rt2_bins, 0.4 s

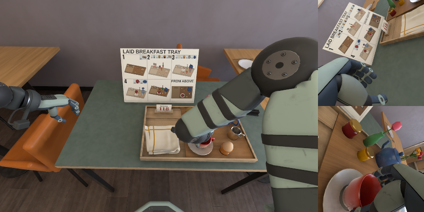R 415 -187 70, -8 -15 -99, 79 -61 3, 61, tips 13 1 105, 18 73 106, 4 74 106, -11 70 102. L 435 332 205, 0 -1 -100, -77 64 -1, 33, tips 13 -16 104, 18 -62 105, 3 -63 105, -10 -63 102. Base. Head 0 49. Camera 132 2 609, 66 0 -75, 0 -100 0

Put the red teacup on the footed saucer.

0 128 128 126 128 128 128 110 128 126 128 128 129 129 128 129 129 128 128 128 128 128 128 128 128 128 147 128 128 128 128 128 128 128 128 128 128 128 128 128 128 128 128 128
